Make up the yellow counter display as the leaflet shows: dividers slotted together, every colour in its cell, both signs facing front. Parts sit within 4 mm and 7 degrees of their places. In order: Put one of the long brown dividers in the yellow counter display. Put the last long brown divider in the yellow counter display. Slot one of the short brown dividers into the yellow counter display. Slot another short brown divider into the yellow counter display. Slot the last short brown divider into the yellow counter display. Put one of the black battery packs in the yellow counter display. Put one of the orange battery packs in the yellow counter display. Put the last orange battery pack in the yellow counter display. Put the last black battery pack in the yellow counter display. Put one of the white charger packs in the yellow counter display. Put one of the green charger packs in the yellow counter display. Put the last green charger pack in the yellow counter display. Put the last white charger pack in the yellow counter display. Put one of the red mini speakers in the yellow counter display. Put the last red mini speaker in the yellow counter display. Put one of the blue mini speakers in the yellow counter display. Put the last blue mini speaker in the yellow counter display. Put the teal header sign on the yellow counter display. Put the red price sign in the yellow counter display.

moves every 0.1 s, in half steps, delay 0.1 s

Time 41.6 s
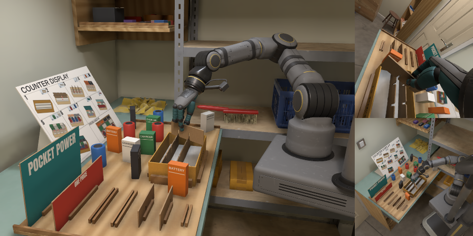C518 R503576457495600495433493426000t513532604i514543605m506538556e589528519

R494532631498424499500
R496536606501440498500
R498538569502460501500
R499532537503480499500
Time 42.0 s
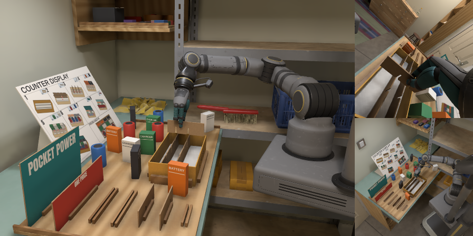C518 R502582479498600492470492405000t513532604i514543605m506538556e584545523

hold
R499506506
hold
hold
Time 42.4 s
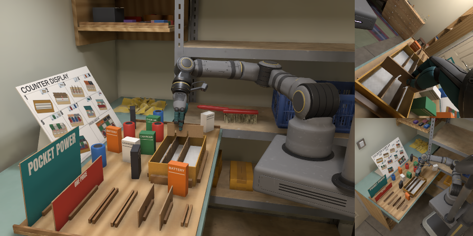C518 R502586483499600493479493403000t513532604i514543605m506538556e582548523

hold
hold
hold
R500500500
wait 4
R497504497497506501500
R493510490497512501500e509514504
R493520490497514501500e511520505
